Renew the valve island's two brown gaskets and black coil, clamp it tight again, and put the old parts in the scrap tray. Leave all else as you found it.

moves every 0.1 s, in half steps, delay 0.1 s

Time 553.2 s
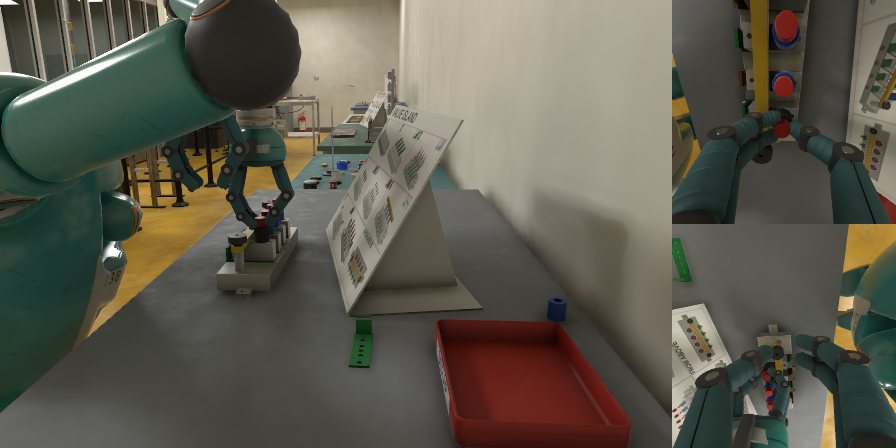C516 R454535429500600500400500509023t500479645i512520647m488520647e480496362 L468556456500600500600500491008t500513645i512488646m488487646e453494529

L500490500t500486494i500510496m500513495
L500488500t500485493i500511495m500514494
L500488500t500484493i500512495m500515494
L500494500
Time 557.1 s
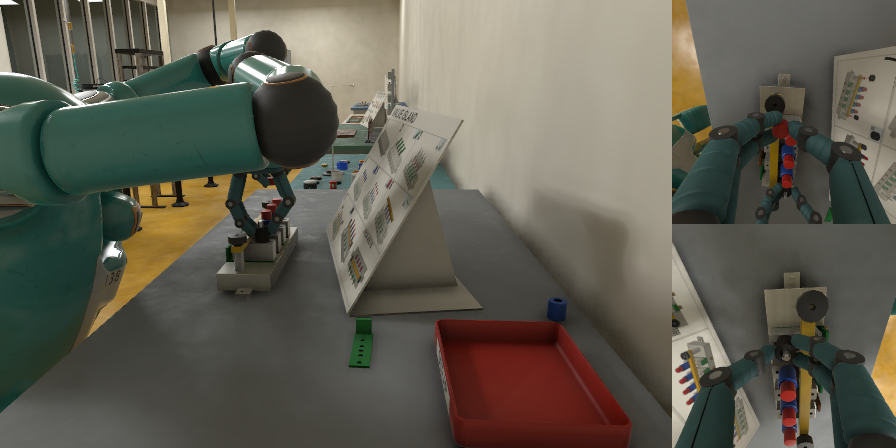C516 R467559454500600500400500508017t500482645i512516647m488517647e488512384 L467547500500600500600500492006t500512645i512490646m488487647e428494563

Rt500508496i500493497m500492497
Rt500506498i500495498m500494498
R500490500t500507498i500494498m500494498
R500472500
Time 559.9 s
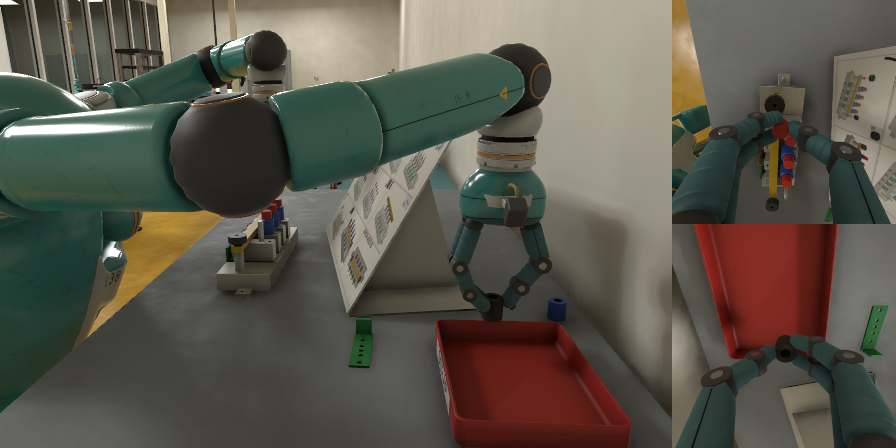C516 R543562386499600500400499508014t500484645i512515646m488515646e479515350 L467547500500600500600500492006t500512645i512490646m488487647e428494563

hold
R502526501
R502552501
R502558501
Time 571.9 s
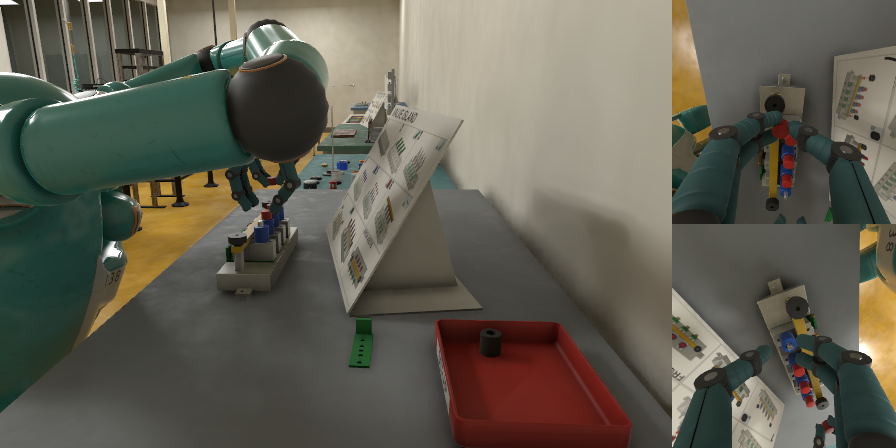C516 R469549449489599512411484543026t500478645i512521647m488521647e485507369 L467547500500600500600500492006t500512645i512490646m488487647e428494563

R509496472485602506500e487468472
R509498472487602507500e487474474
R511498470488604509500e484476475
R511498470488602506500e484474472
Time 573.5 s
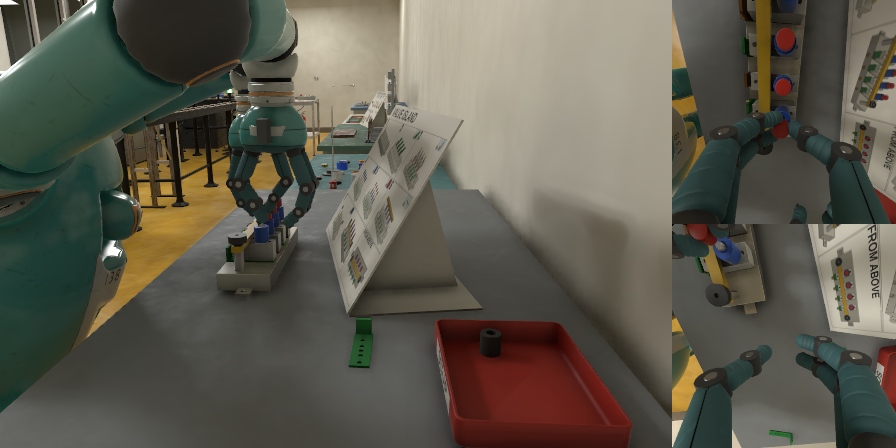C516 R478547423499600501597501475026t500478645i512521647m488521647e472490349 L468551457500600501600500492006t500511645i512491645m488487647e452491529

R502498494500522500500 Lt500490496i500506498m500510497
Lm500510496
hold
hold
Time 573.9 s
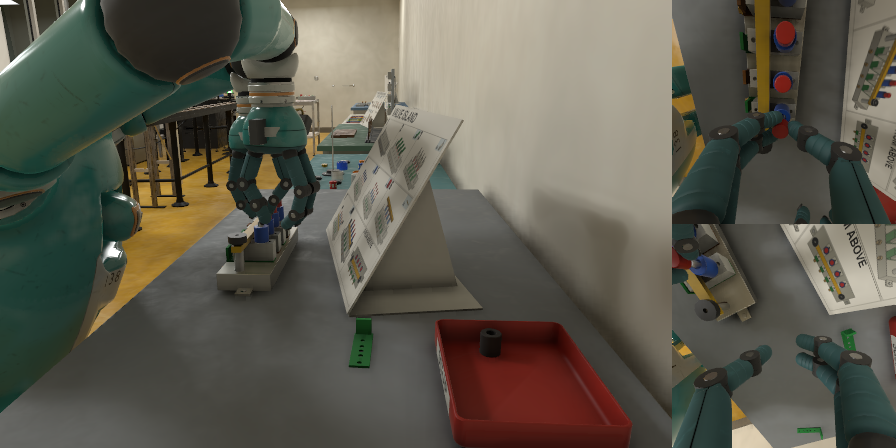C516 R478547422500600500589500455026t500478645i512521647m488521647e471490348 L468551456500600500600500492006t500512645i512490646m488487647e453491529

L500510500
L497518500
L497520500
L500518500
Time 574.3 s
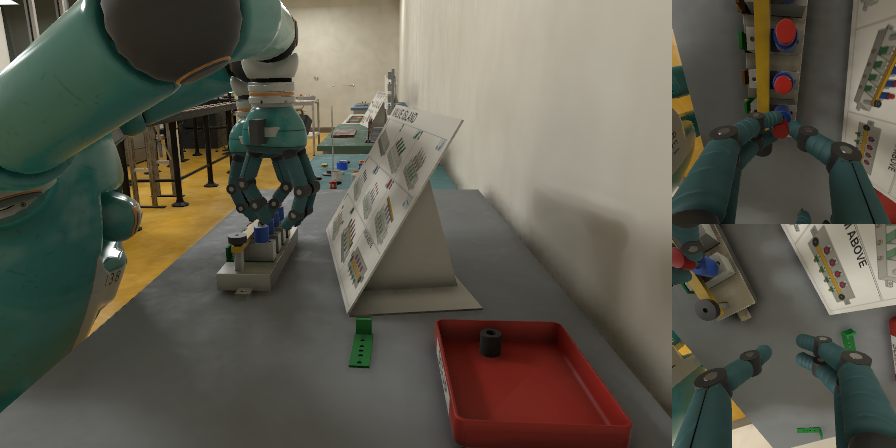C516 R478547422500600500589500455026t500478645i512521647m488521647e471490348 L468553456500600500600500492006t500512645i512490646m488487647e453492529

hold
hold
hold
Lt500495498i500503499m500505498
Lt500499500i500501500m500501500
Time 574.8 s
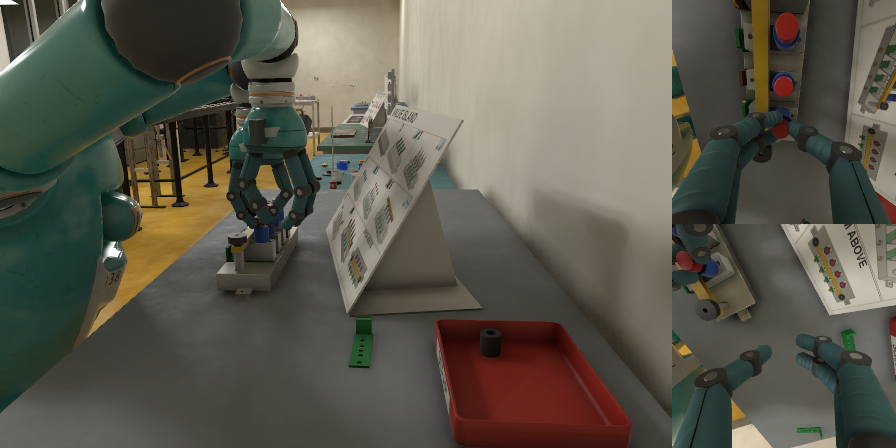C516 R478547422500600500589500455026t500478645i512521647m488521647e471490348 L468555456500600500600500492006t500512645i512490646m488487647e453494529

Lt500501500i500498500m500498500
Lt500502500i500497500m500497500
Lt500503500i500496500m500496500
Lt500505499i500493500m500495499
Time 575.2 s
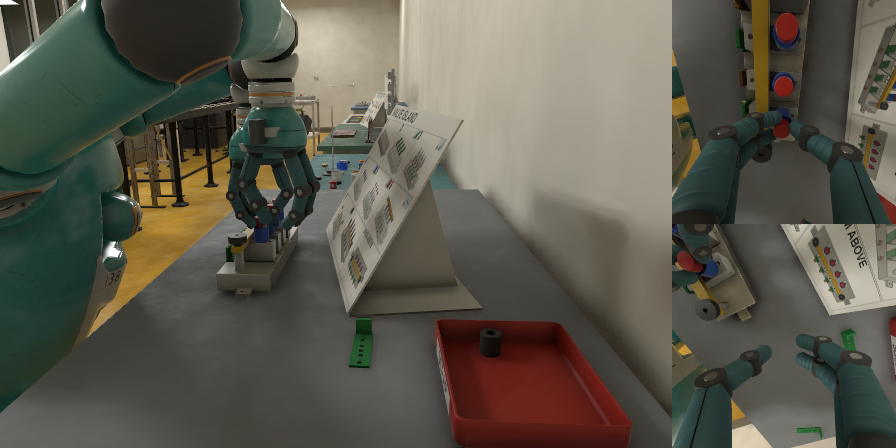C516 R478547422500600500589500455026t500478645i512521647m488521647e471490348 L468555456500600500600500492011t500514646i512489646m488485647e453494529

Lt500505500i500493501m500497500
Li500495501
hold
hold
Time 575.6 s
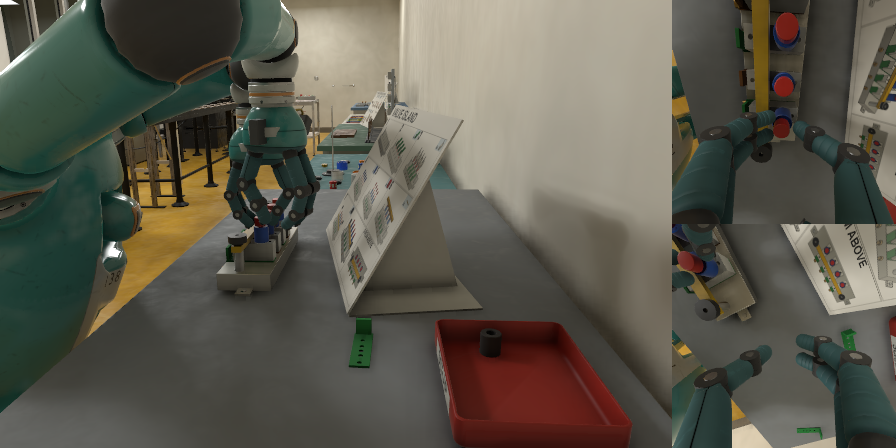C516 R478547422500600500589500455026t500478645i512521647m488521647e471490348 L468555456500600500600500492021t500520645i512482646m488481647e453494529

L500490500
L500472500
L489468501
L468484502e489480507
L463500504
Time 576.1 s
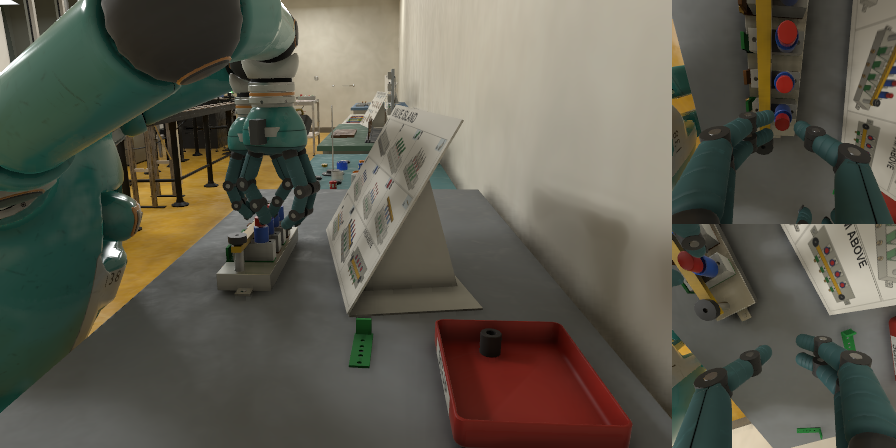C516 R478547422500600500589500455026t500478645i512521647m488521647e471490348 L467551457500600500600500492022t500520645i512482647m488481647e453492530

L479510501
L496516499
L500518500
L497520500
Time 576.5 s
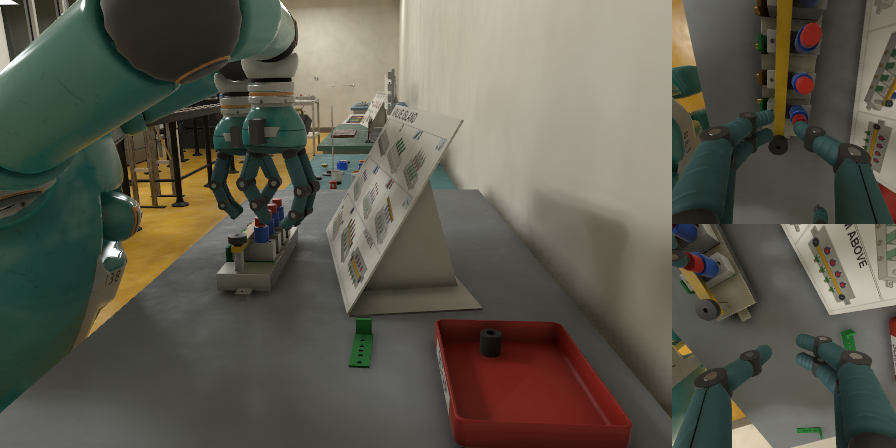C516 R478547422500600500589500455026t500478645i512521647m488521647e471490348 L462551457501600500600499492021t500519645i512482647m488481647e452490531

Lt500502501
Lt500503502
hold
hold
Rt500499500i500501500m500502500 L497494500502504504500t500507502i500496500m500497499
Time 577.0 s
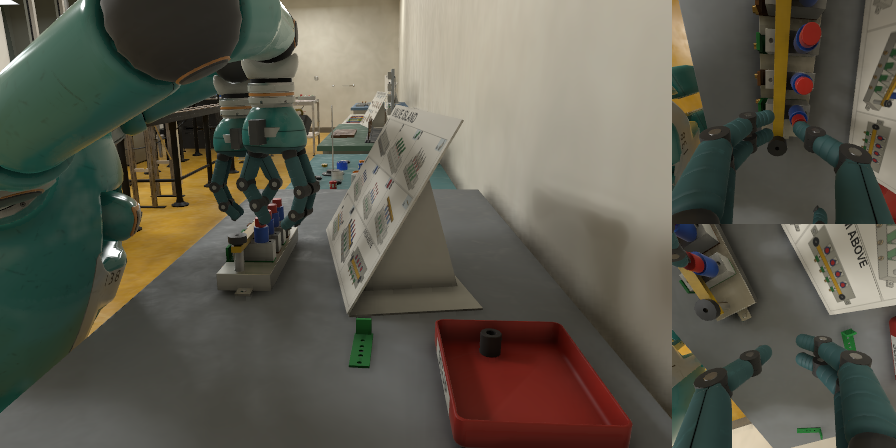C516 R478547422500600500589500455026t500478645i512521647m488521647e471490348 L462552457502600500600498492021t500519644i512482647m488481647e452490531

R498500503500502500500 L498474503502506504500t500508502
R480504522500514500500 L502466517500514503500t500505501
R457510548500528500500 L503470538499524502500t500500499m500499500
R435514576500544500500 L506482573499536502500t500498499e469506565
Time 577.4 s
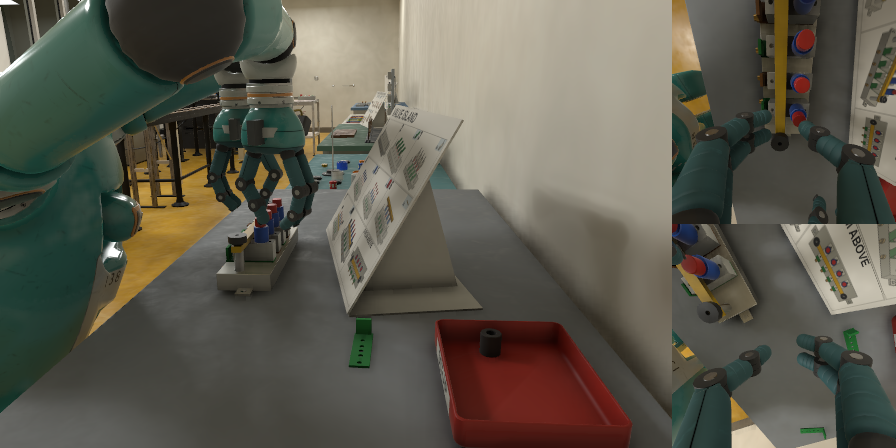C516 R476548423500600500587500451028t500477645i512522647m488522647e472490349 L462547458501600500599499487030t500526646i512478647m488478646e451489532

R423518587500552500500 L508490600500544500500e455512587
R432516576500546500500 L508498616500548500500e444524596
R451512553502534501500 L507504620501550498500e437528593
R473506527502518501500 L508510616501550498500e433526582
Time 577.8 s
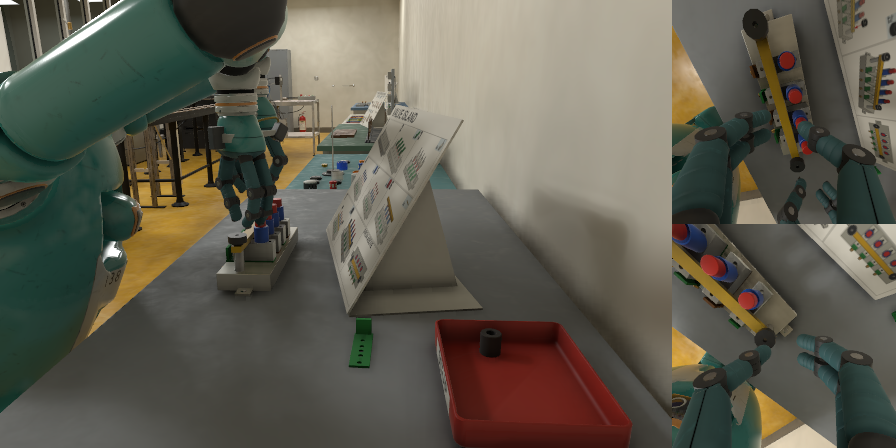C516 R462551440501600499567499426028t500477645i512522647m488522647e478485368 L463545478500600499590500457029t500524645i512478647m488478646e442492549

L507514605503548500500e434524570
L504524579502542501500e452526548
L504526549500532500500e469520529
L503518522
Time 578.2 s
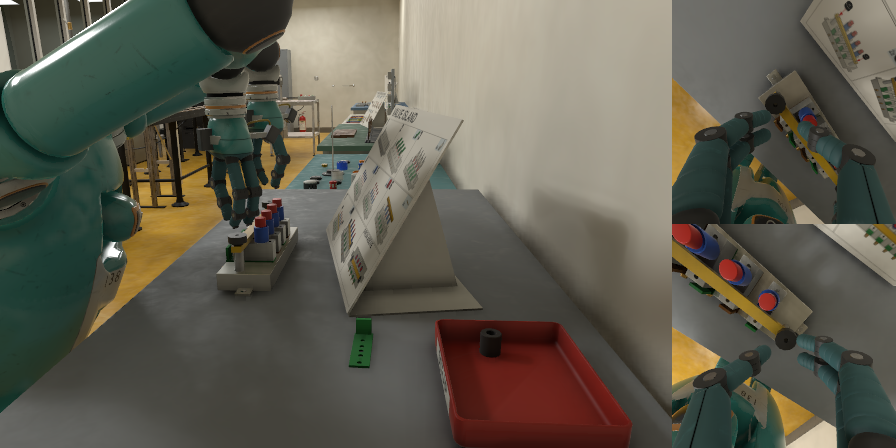C516 R459552444500600500561500420028t500477645i512522647m488522647e478484372 L464548500500600500570500429029t500524645i512478647m488478646e428498565

L501506506501504498500
hold
hold
R502518501 L500516497
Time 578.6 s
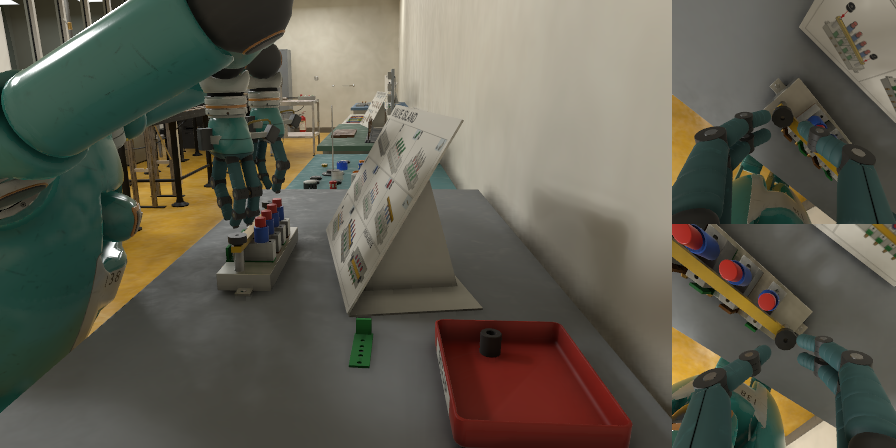C516 R459552443500600500561500420028t500477645i512522647m488522647e478484372 L465550503501600500565499424029t500524645i512478647m488478646e426499567

R502534501 L498530496
R503538500 L498536499
R501530498 L500534500
R500518500 L500522500
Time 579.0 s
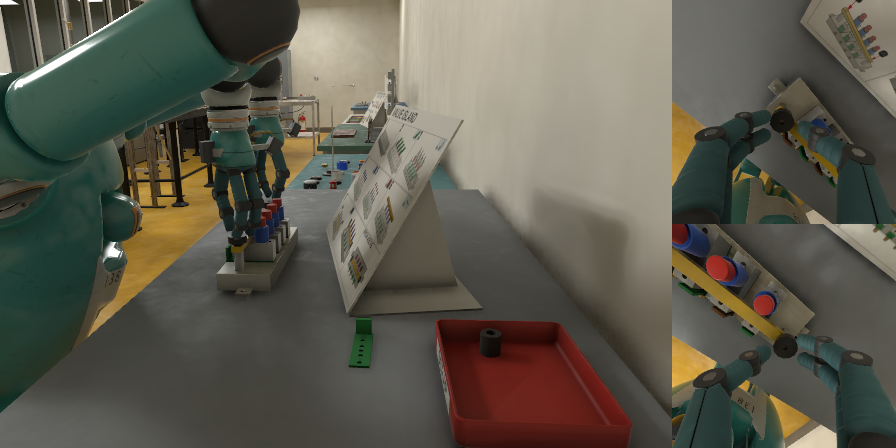C516 R459557444500600500561500420028t500477645i512522647m488522647e480487373 L464556503501600500565500424029t500524645i512478647m488478646e427502567

hold
hold
hold
R500500500500498500500t500504500i500495500m500495500 L500500500499498502500t500495500i500505500m500504500
R500500500500494500500 L500500500500494503500
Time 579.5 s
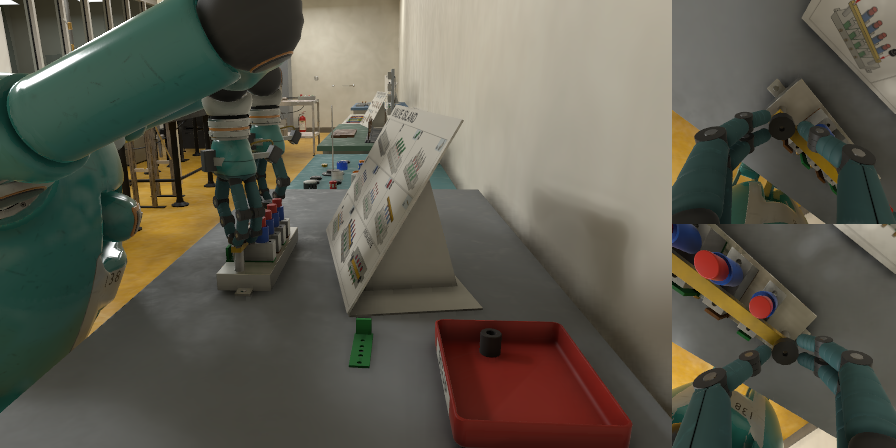C516 R459559443500600500561500421028t500477645i512522647m488522647e480488373 L465558503501600500565500424029t500524645i512478647m488478646e427503567

R498500499500492500500t500504500i500495500m500495500 L500500500502492501500t500495500i500505500m500504500
R498500499500484500500t500499500i500495500m500500499 L500500500500484500500t500499500i500501500m500501500
R498500499500446500500t500508497i500494498m500494498 L500500500500446500500t500491497i500507498m500507498
R498500499500406500500t500517493i500487495m500487495e506512499 L500500500500406500500t500483493i500513495m500514495e494488498
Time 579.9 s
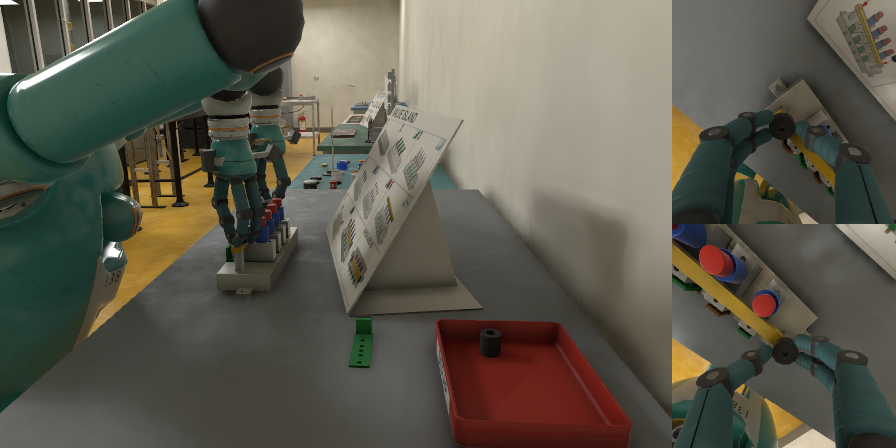C516 R459559443500600500565500424023t500479646i512519647m488519647e481488373 L464558503500600500569500428023t500521646i512481647m488480647e427503567

R500500500500386500500t500521491i500484493m500485495 L502500501500386500500t500477489i500517493m500519493
R500500500500382497500t500516494i500486495m500490497 L502500501500382500500t500479490m500518493
R501498498500382497500t500516494i500486495m500489497 L499498502500382500500t500478490i500517493m500519493e496488499
R501498498500382500500 L499498502500382500500
